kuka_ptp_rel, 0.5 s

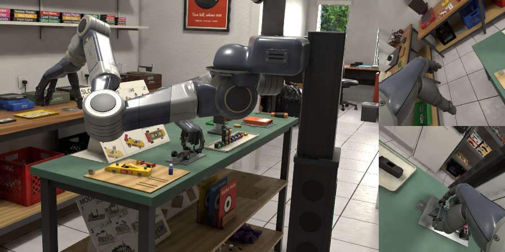R joints 55 88 -112 69 110 -106 -157, 383 -389 32, -5 -3 -100, -98 17 4, 34, tips 14 14 124, 15 80 125, 6 45 62, -11 43 56, -22 42 51. L joints 32 84 -52 86 52 -99 37, 585 176 276, 0 0 -100, -100 0 0, 96, tips 15 12 123, 21 -106 124, 4 -106 125, -13 -107 122, -28 -104 102. Torso joints 587. Base. Camera -180 1237 499, 33 -92 -21, -94 -34 4

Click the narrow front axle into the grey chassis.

R: PTP_REL {A1 -0.03, A2 -0.75, A3 0.22, A4 -0.66, A5 0.17, A6 0.00, A7 -0.81}
R: GRIP(19.1)
R: SET_thumb({thumb_x 0.2, thumb_y -1.3, thumb_z 1.0})
R: SET_index({index_x -0.3, index_y 1.4, index_z 1.0})
L: PTP_REL {A1 0.07, A2 -0.05, A3 0.01, A4 0.03, A5 0.01, A6 0.03, A7 -0.04}
